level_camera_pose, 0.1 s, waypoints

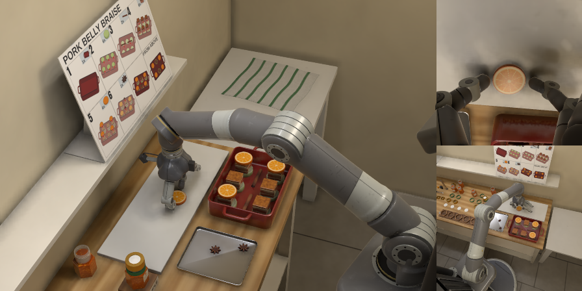R -142 1344 1357, 1 100 3, 27 -3 96, 63, tips 0 -44 169, 30 125 157, 0 43 171, -30 122 159. Base. Camera 1376, -1 65 76, 100 1 0
R464836589501600503527497596063t500500500i500500500m500500500r500500500 B500500500

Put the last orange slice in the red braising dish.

R465838589501600503527496596054t500505494m500495493r500502498
